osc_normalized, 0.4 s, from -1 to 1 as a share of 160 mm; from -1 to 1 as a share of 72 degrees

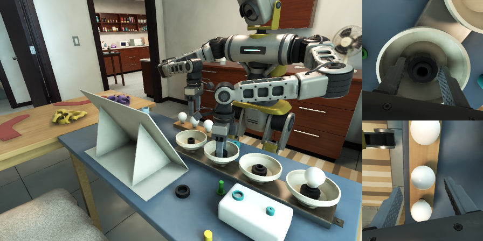R 325 -154 110, -1 0 -100, 96 29 -1, 65. L 487 103 68, 0 0 -100, -93 -37 0, 51. Base. Camera 999 422 450, -65 -65 -40, -69 72 -4

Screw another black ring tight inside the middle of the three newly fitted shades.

[0.000, 0.000, 0.000, 0.000, 0.000, 0.000, -0.18, 0.000, 0.000, 0.000, -0.001, 0.001, 0.713, 0.07, 0.000, 0.000, 0.000]
